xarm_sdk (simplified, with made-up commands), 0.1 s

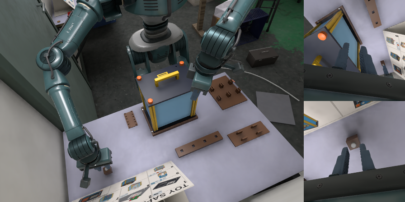R 521 -451 64, 0 0 -100, -15 -99 0, 24. L 488 -55 283, -10 -12 -99, 77 -64 0, 24. Base. Camera 797 -276 768, -57 13 -81, 35 93 -10
right.set_servo_cartesian([521.0, -450.8, 63.8, 179.8, 0.0, -8.8])
right.set_gripper_position(183)
left.set_servo_cartesian([488.2, -55.5, 283.2, -179.9, 8.8, 50.2])
left.set_gripper_position(183)
base.move(0.0, 0.0, 0.0)

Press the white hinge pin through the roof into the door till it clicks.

right.set_servo_cartesian([521.1, -450.6, 64.0, 179.7, 0.0, -8.7])
left.set_servo_cartesian([532.3, -20.9, 271.3, -180.1, 3.3, 50.1])
base.move(0.1, 0.1, 0.0)
